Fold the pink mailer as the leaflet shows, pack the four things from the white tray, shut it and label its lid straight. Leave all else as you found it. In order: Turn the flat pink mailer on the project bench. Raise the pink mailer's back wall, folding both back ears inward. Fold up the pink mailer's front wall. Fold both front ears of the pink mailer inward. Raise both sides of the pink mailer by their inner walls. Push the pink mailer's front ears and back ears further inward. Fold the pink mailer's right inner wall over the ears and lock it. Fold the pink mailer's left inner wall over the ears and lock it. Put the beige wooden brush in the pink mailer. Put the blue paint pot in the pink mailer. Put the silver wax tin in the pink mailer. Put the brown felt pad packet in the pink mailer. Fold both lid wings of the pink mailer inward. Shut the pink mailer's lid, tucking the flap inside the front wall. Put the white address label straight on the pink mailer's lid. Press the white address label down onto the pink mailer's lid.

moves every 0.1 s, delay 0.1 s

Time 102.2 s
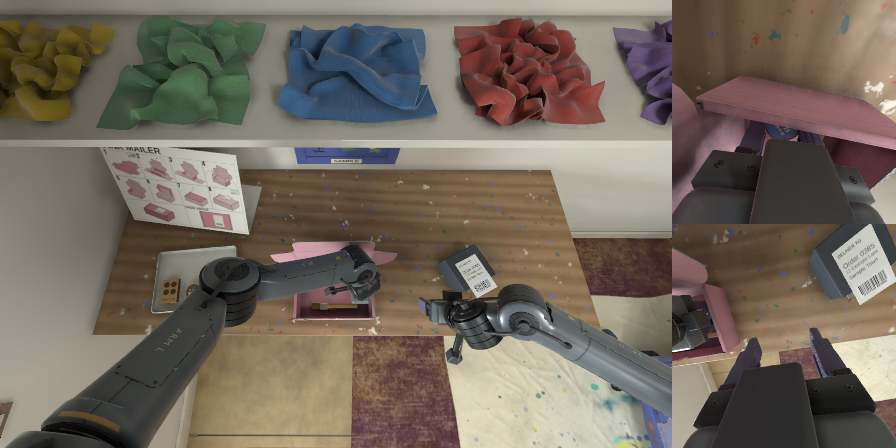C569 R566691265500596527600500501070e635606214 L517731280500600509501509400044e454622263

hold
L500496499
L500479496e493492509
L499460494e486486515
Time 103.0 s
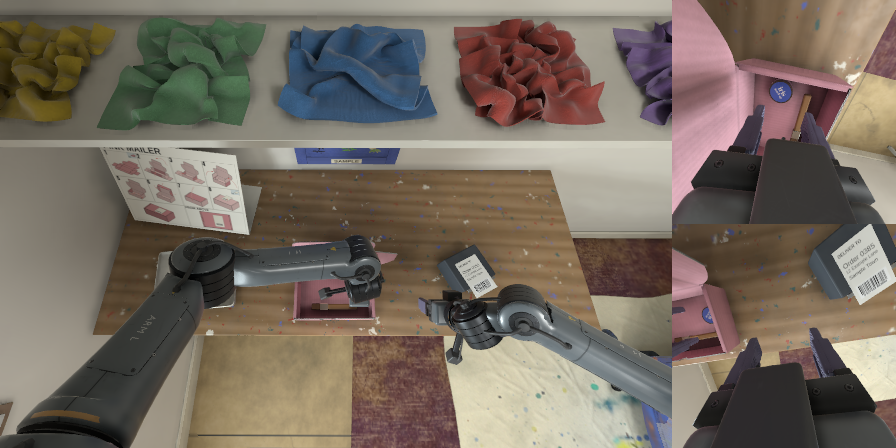C569 R566691265500596527600500501070e635606214 L510706275500600509497509400059e439615271

L430495495498514501500
L430498496498513501500e432485496
L430499495498513501500e434481491
L431499496498513501500e435480485
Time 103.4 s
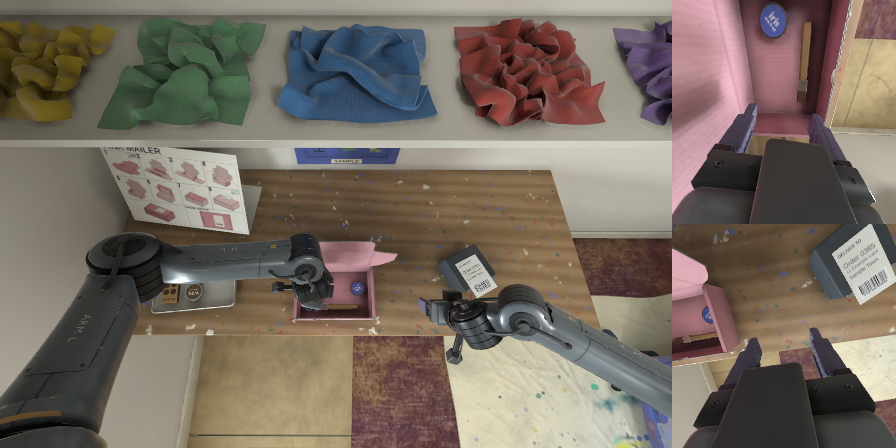C569 R566691265499596527600500501070e635606214 L479704273501600506476506403074e410609270

L430500496499513501500e437479478
L431502498499512500500e441478473
L432506501498511500500
L432510503498511501500
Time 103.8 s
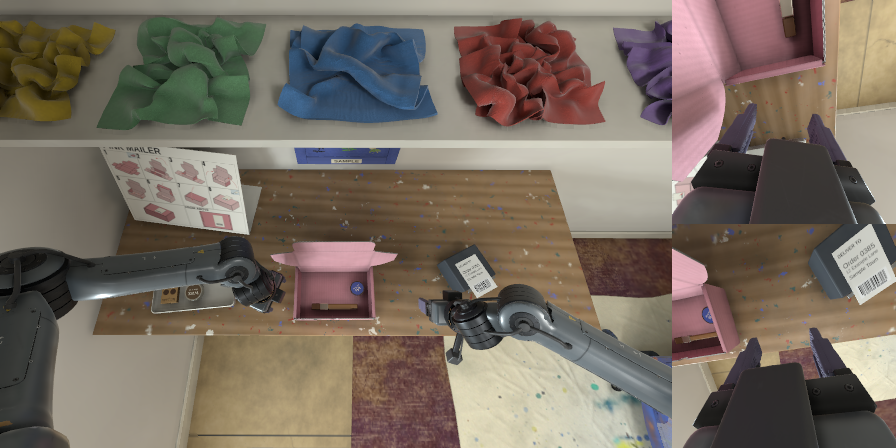C569 R566691265499596527600500501070e635606214 L449705273501600504459504409074e384599258

L432511505499512501500
L432512505499512500500
L432512505499511500500e475483473
L432512505499511501500e480484477
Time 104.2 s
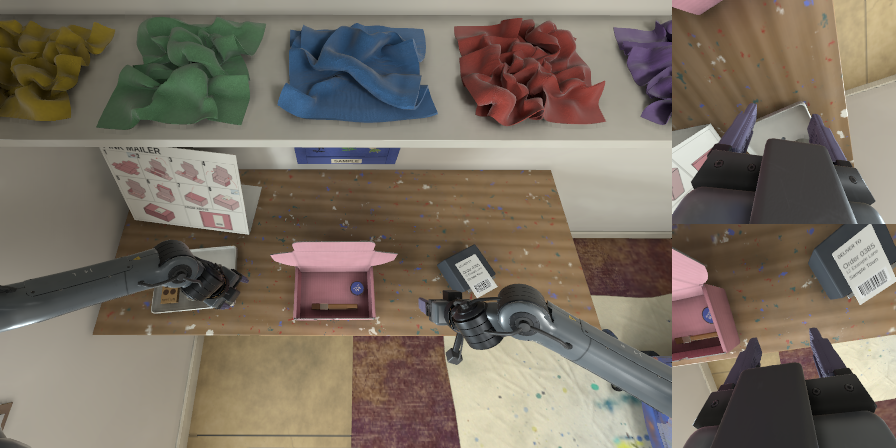C569 R566691265499596527600500501070e635606214 L418710275500600502444502418074e369592245

L434511506499511501500e485487481
L436511505499511500500e489491485
L447509504499509500500
L461506503500506501500
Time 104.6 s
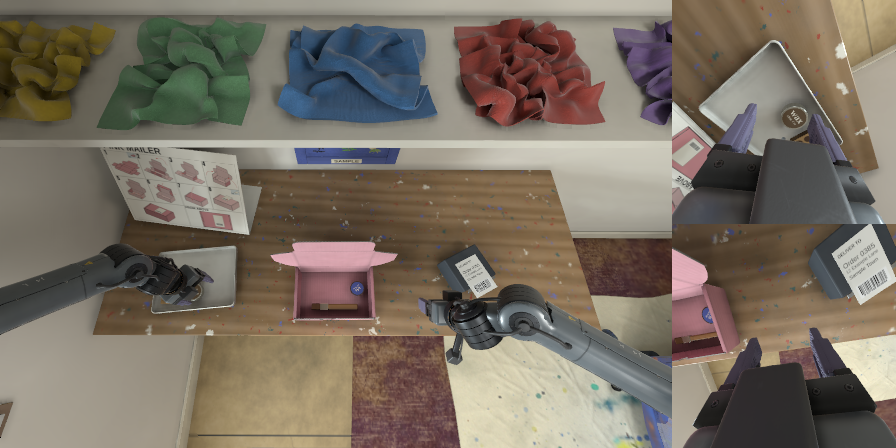C569 R566691265499596527600500501070e635606214 L394715277500600500432500426074e365588239

L480504501500503501500
L493502500
L500500500
L501500500500500500500
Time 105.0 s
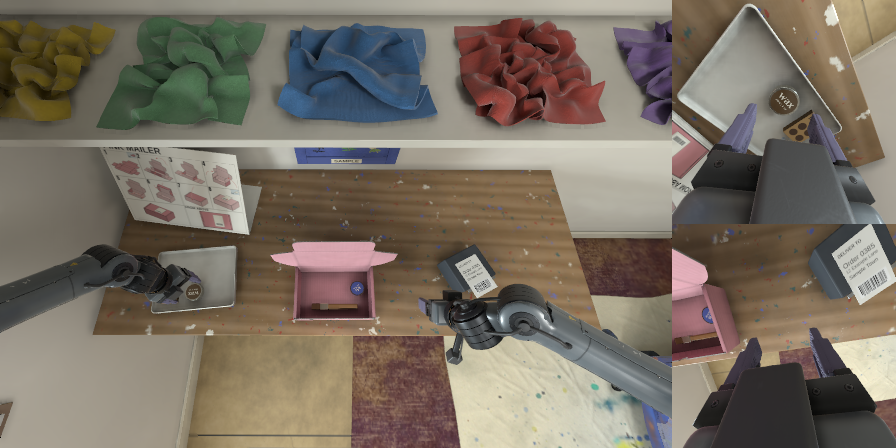C569 R566691265500596527600500501070e635606214 L386716277500600500429500429074e364587237

L500500500
hold
L500502500
L500511499
L501521499
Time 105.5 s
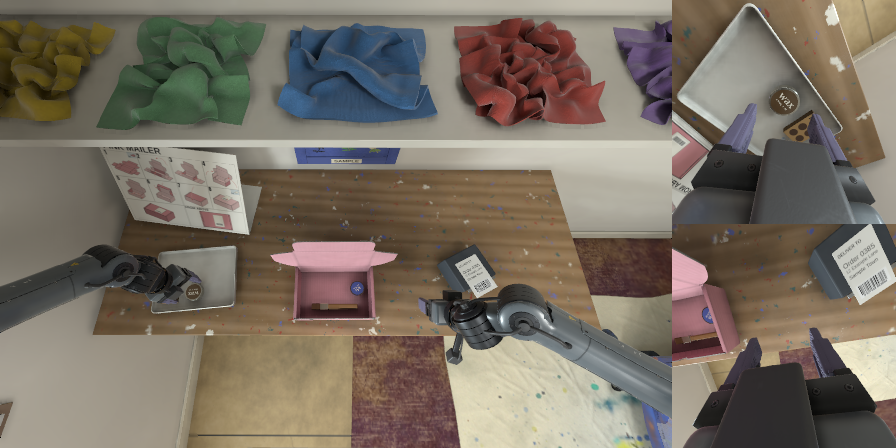C569 R566691265500596527600500501070e635606214 L386718277500600500429500429074e364588238

L501527499
L500527500
L500522500
L500516500501500500460
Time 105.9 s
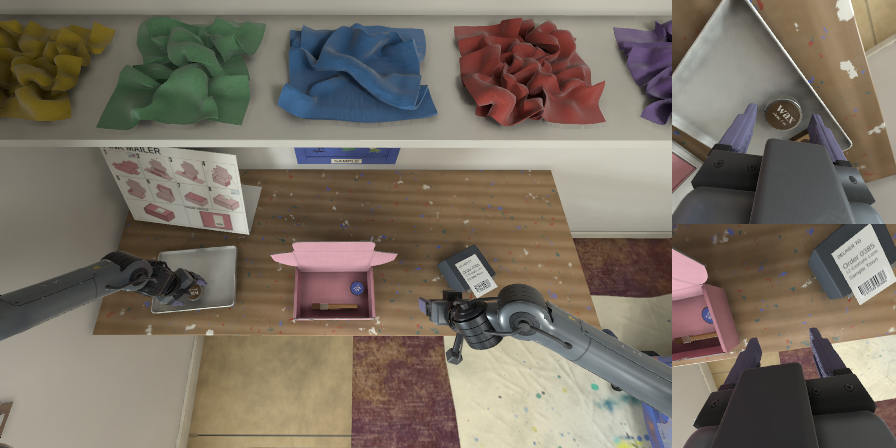C569 R566691265500596527600500501070e635606214 L386729277500600500429500429074e369596241

L500509500500500500460
L500503500500500500460
hold
L500499500500500500460
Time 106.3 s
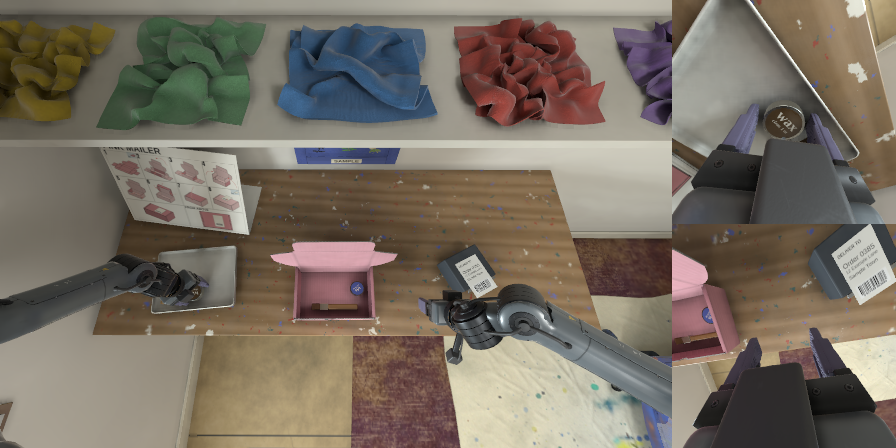C569 R566691265500596527600500501070e635606214 L386731277500600500429500429062e370597242

L500499500500500500460
L500500500500500500490
L499500500500500500490
L500500500500500500490
hold
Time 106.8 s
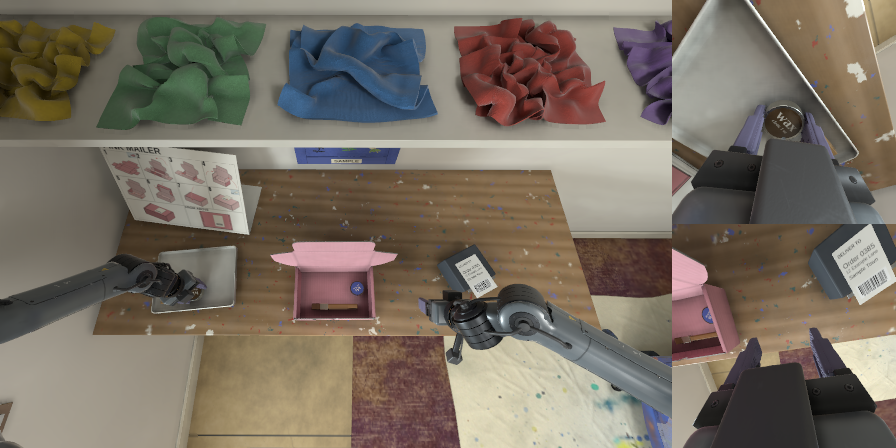C569 R566691265500596527600500501070e635606214 L386731277500600500429500429052e370597242

hold
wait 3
L500482500
L503464500
L516459500500496500500e487475493
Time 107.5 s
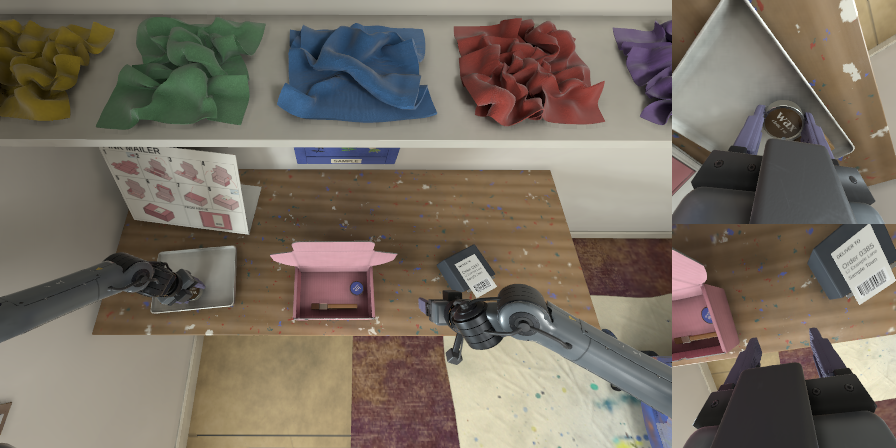C569 R566691265500596527600500501070e635606214 L386726277500600500429500429052e368595241

L535464498500492499500
L552475496501489499500
L560486495501487500500
L564490495501487500500
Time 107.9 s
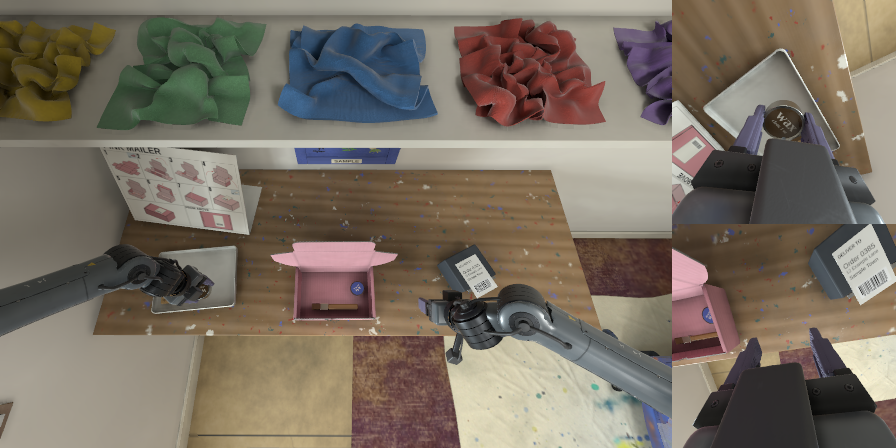C569 R566691265500596527600500501070e635606214 L407712275500600502442501419052e366589240

L565490496501486499500e518513523
L563490496501486499500e522514526
L563490496502486499500e527517527
L564490495502486499500e532519528
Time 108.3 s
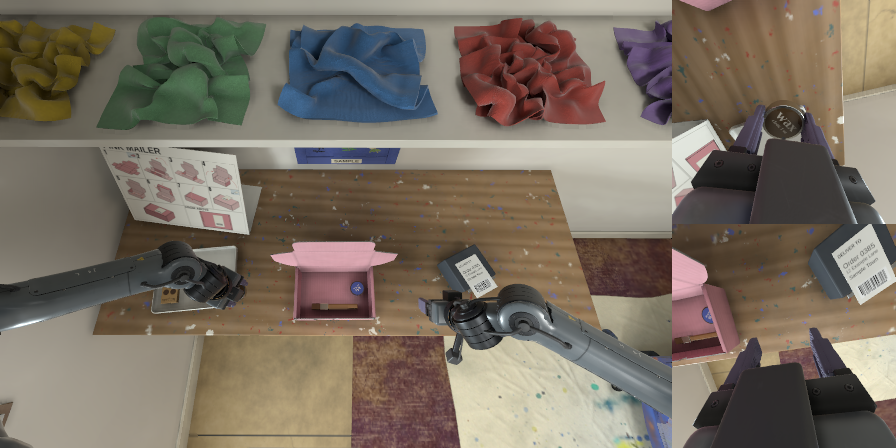C569 R566691265500596527600500501070e635606214 L435707274501600504460504409052e375596251

L564490495501486499500
L564492498501487500500
L564495501501488500500
L564498503501488499500
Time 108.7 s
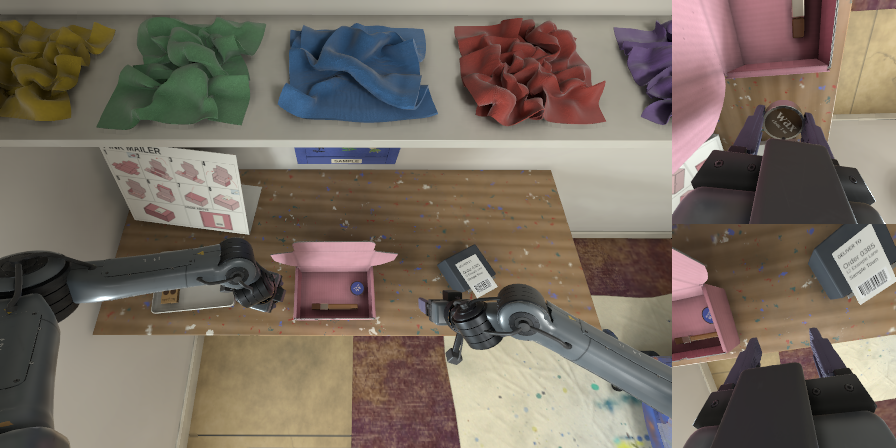C569 R566691265500596527600500501070e635606214 L460704272500600506476506403052e389603261

L563501505501489499500e559517521
R500500500 L564502507501490500500e563514518
L562504508501490500500e562513512
L553517508501492499500e554515503
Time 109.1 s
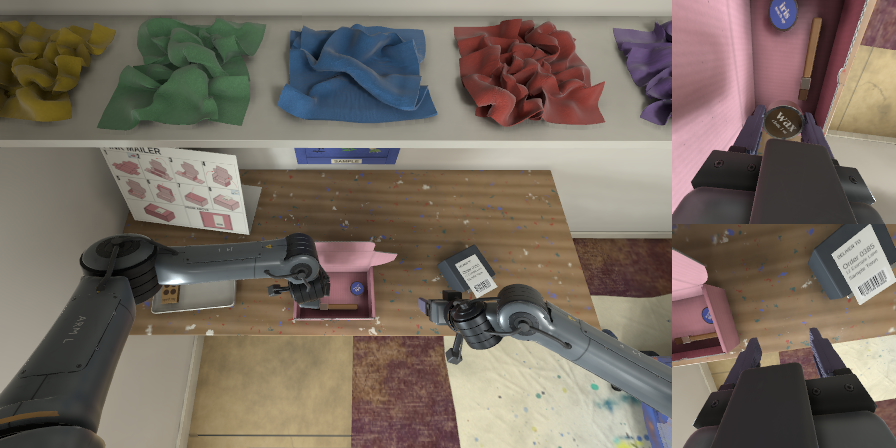C569 R566691265500596527600500501070e635607214 L492705275500600508495508400052e422613271

L540533508501494499500e543516495
L521546509e529517490
L506551509e518516488
L497543507e511513490
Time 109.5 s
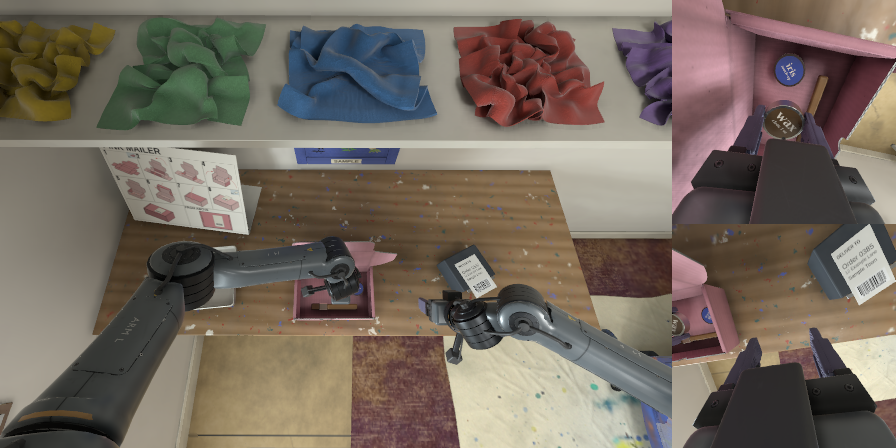C569 R566691265500596527600500501070e635607214 L503723279499600508500508400052e437620268

L497530506501500500500
L498516504
hold
hold
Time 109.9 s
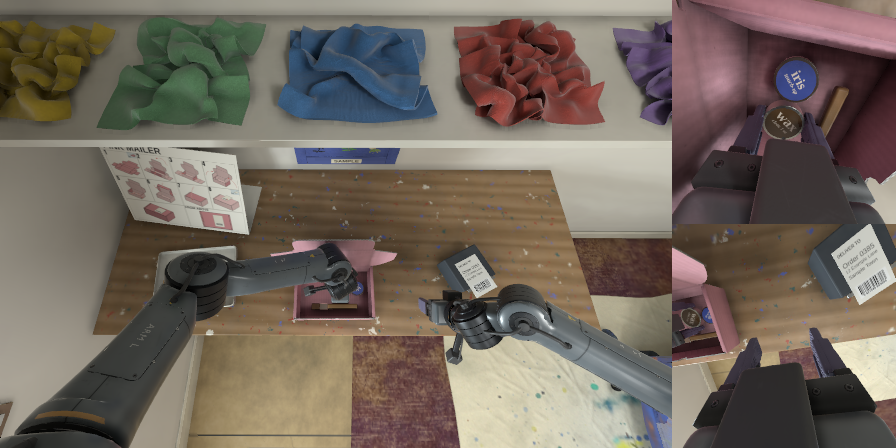C569 R566691265500596527600500501070e635607214 L503731281499600509500509400052e440622266

L499500500
hold
hold
L500500500500500500510
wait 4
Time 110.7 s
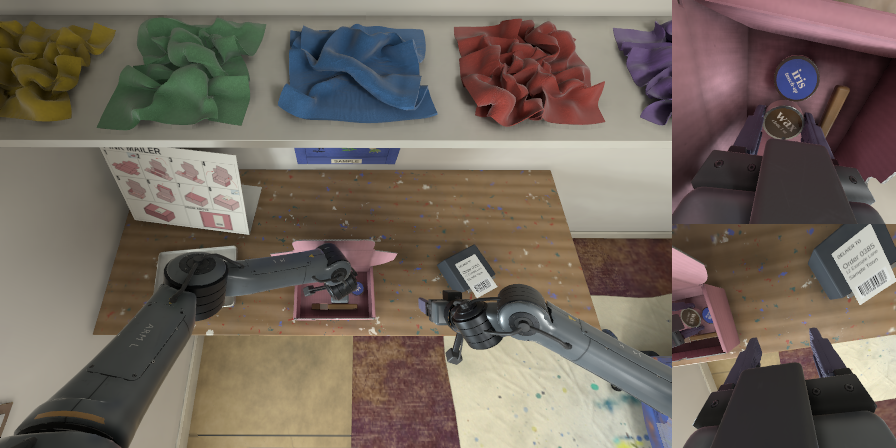C569 R566691265500596527600500501070e635606214 L502731281499600509500509400056e439622266

hold
L500489498
L500470495
L498453493
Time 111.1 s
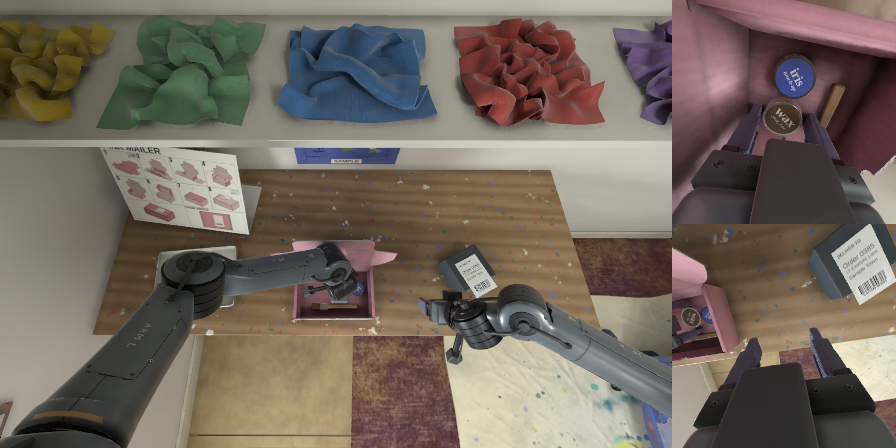C569 R566691265500596527600500501070e635606214 L502728280500600509500509400062e438622266

L495442491e481482514
L483450490499493500496e475484510
L466470493499481499500e466487504
L451488493498473499500e456488499
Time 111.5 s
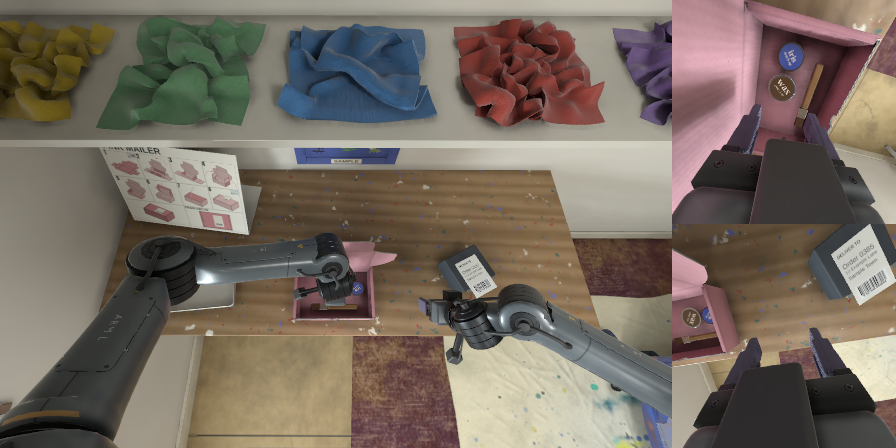C569 R566691265500596527600500501070e635606214 L495705276500600509514509401058e424614271

L442496493498469499500e448492490
L439499493498468499500e443494481
L438500493498468499500e443494475
L437500495499470499500e443490471
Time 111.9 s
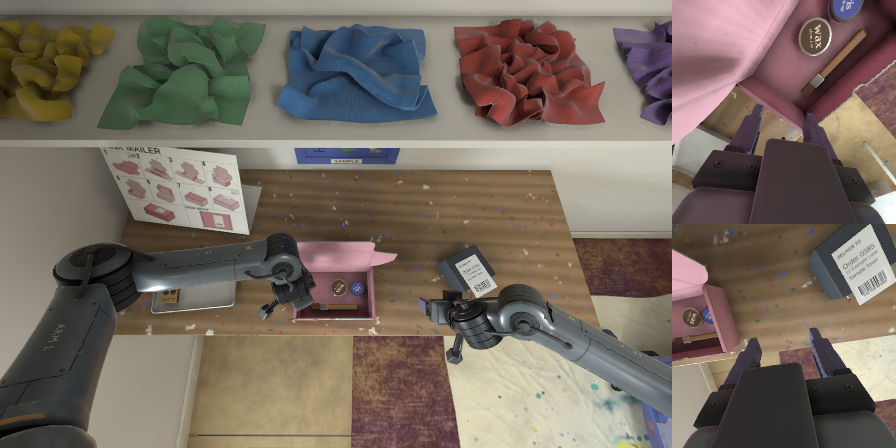C569 R566691265499596527600500501070e635606214 L469704273498600505558506419058e400611264

L434502497499472499500e445485468
L433505500499476499500e448485462
L433508502499480499500
L434509503499482499500
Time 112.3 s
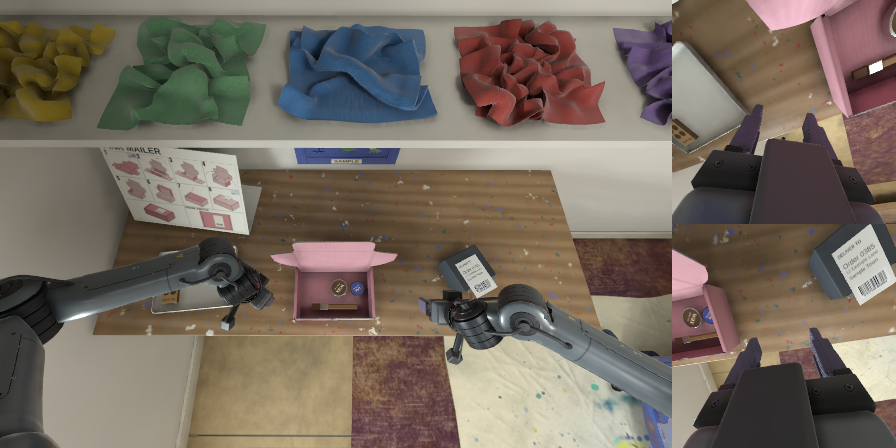C569 R566691265499596527600500501070e635606214 L439706273498600503584503446058e377604247

L434509505500482499500
L433509504500482499500
L433509504499483499500
L434509505499483500500
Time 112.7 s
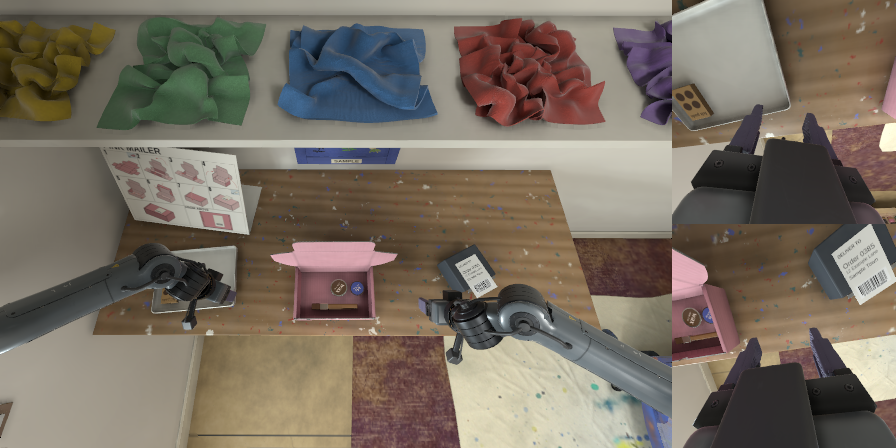C569 R566691265499596527600500501070e635606214 L409710274499600502596502471058e365596234

L435509505500482500500e488485484
L434509504500482499500
L435508504499483499500
L443508503499485500500
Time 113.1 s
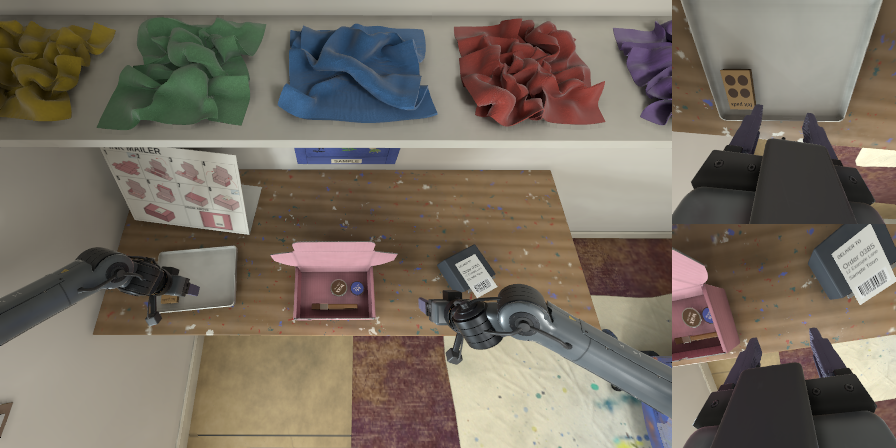C569 R566691265499596527600500501070e635606214 L384714276499600500600501495058e362591229

L455506503500488500500
L470504501500492500500
L487502501
hold
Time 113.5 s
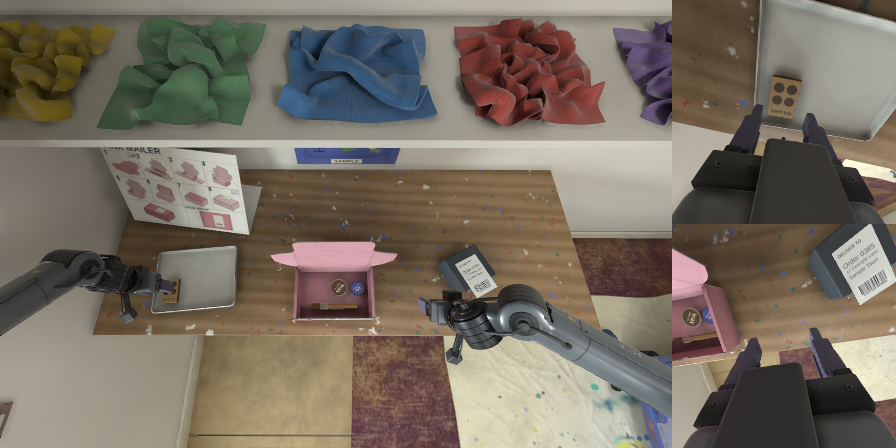C569 R566691265500596527600500501070e635606214 L366716277500600500599500510058e361591227

hold
hold
hold
L501511500
L501522500
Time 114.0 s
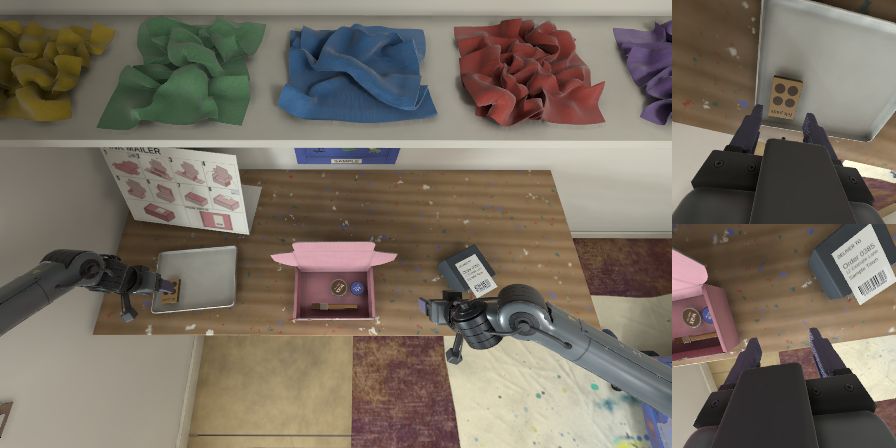C569 R566691265500596527600500501070e635606214 L366716277499600500599501510058e362593228

L502528500
L501527501
L500522500
L500516500500500500497
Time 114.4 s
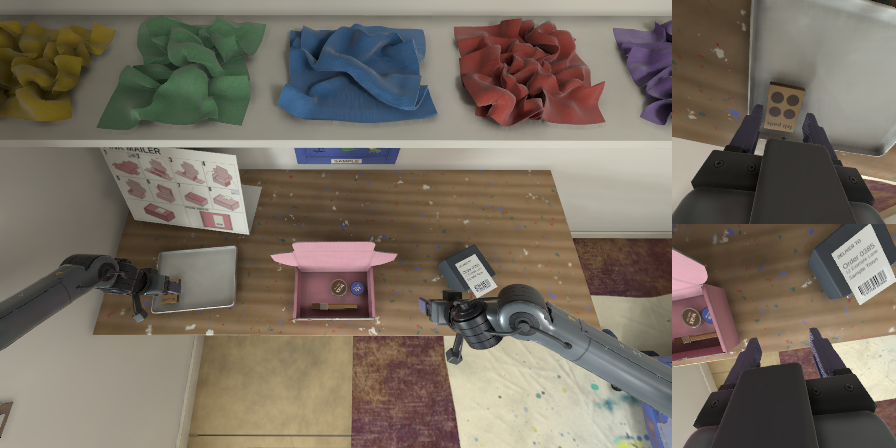C569 R566691265500596527600500501070e635606214 L367727277500600500599500510058e366599231

L500509500500500500496
hold
hold
L500500500500500500497
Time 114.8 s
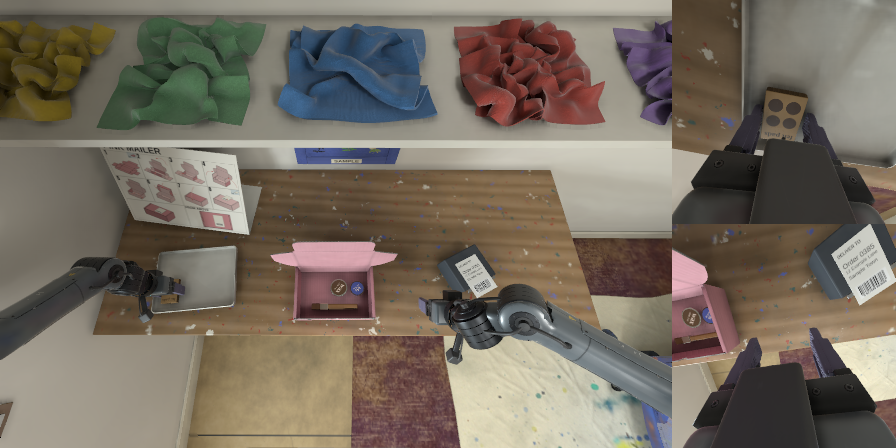C569 R566691265500596527600500501070e635606214 L367732277500600500599500510054e368602232

Le500497502
L500500500500500500497
hold
L500499500500500500497
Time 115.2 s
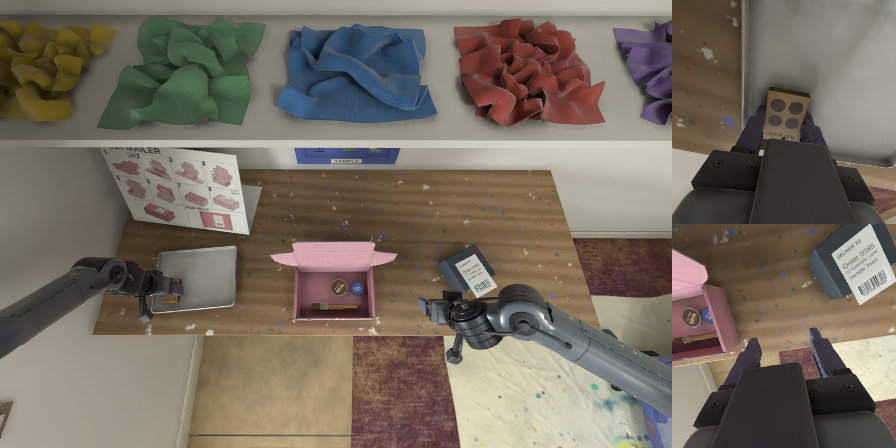C569 R566691265500596527600500501070e635606214 L367732277500600500599500510049e368602233

hold
L500500501
hold
L500500500
L500497500
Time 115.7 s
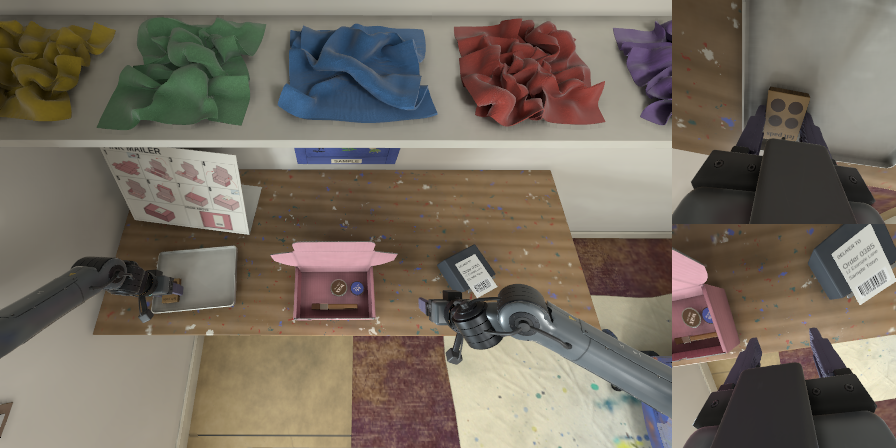C569 R566691265500596527600500501070e635606214 L367731277500600500599500510048e368602233

L500481500
L503464500
L514461499501505500500
L531467498501512500500
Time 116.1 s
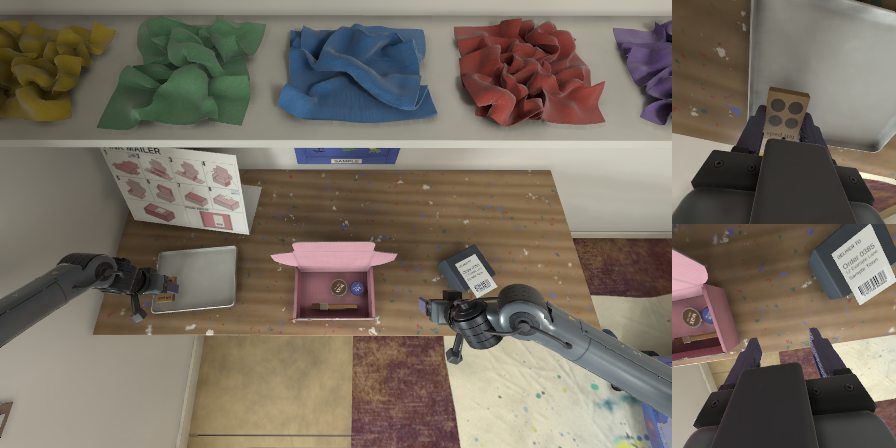C569 R566691265499596527600500501070e635606214 L370719277499600501600500507048e362593228

L550479496500518501500
L562488497500522501500
L568492496501525501500e507506514
L567492496501525501500
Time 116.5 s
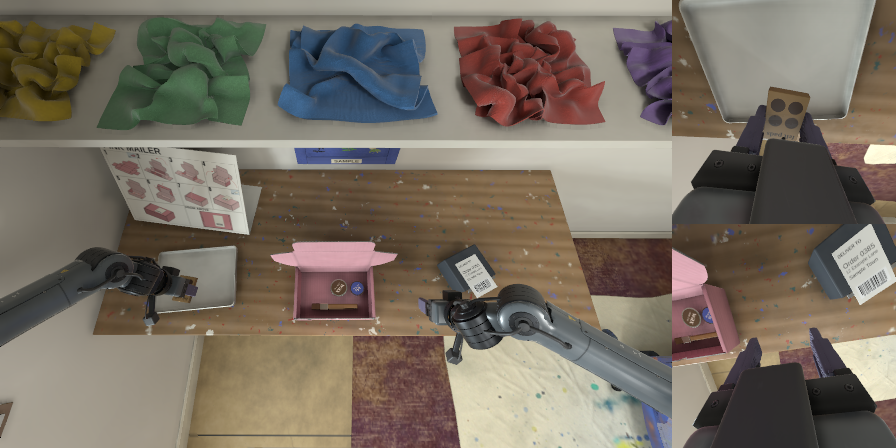C569 R566691265500596527600500501070e635606214 L391712276498600502598502480048e362592228

L566492496500524501500
L567492496500524501500
L567491496501524500500
L567492496501524501500e527518532
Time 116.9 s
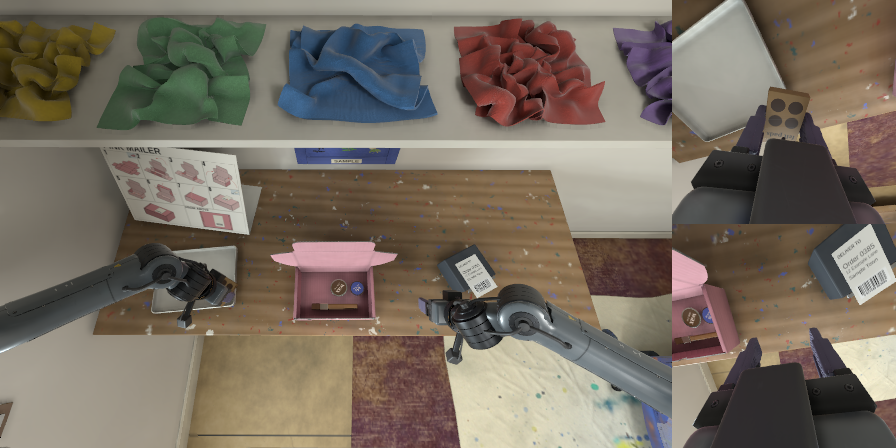C569 R566691265500596527600500501070e635606214 L421708274498600504584504445048e367597237

L567492496501524501500e534518537
L567492497501525501500
L562493497500526501500
L560495500500527501500
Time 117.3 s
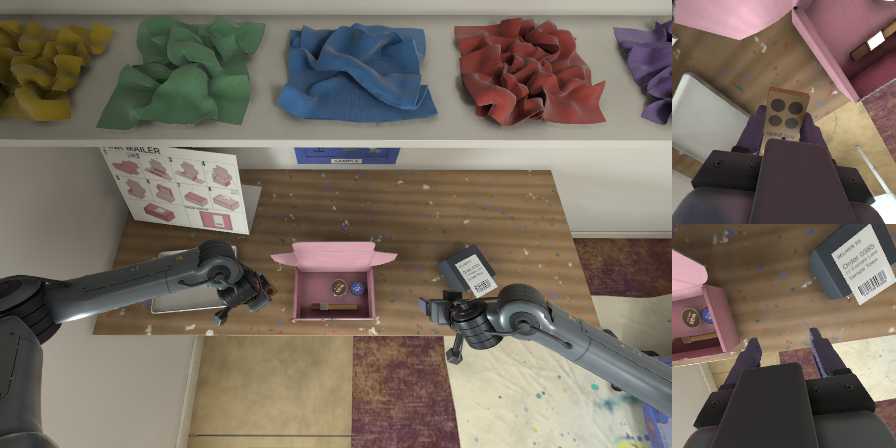C569 R566691265500596527600500500070e635606214 L453704272498600506552506415048e387607255

L559498505501529501500
L559504507501530501500e554509528
L551516509501527502500
L539529511501521501500
